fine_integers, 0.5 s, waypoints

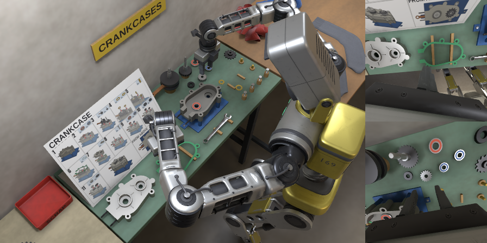R 495 -208 89, 0 0 -100, -19 -98 0, 44. L 408 246 131, 0 0 -100, -49 -87 0, 0. Base. Camera 40 769 1282, 28 -48 -83, -87 -50 0
49452,-20761,8948,-31247,2998,15,4398,40768,24612,13121,30367,-8011,-49,0,0,0,0

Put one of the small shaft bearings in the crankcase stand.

51628,-28030,3722,-31275,3019,-13,4398,40778,24607,13123,30373,-8013,-47,0,-14,1,1
